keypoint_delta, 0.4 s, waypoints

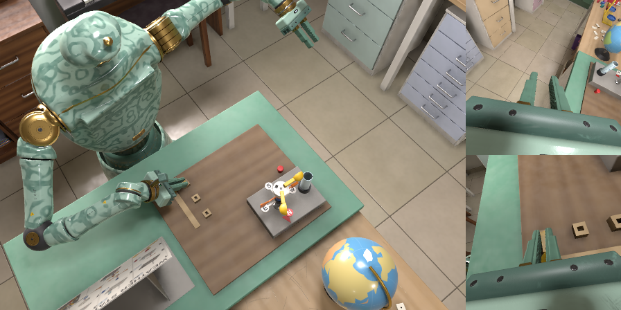R -213 1158 489, 63 63 45, 58 0 -81, 9. L 219 923 874, 64 57 -52, -62 -1 -78, 22. Camera 1201, -3 89 45, 100 4 0

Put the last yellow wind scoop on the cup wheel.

R505463499504500493494500507 L499499499502502502501502502
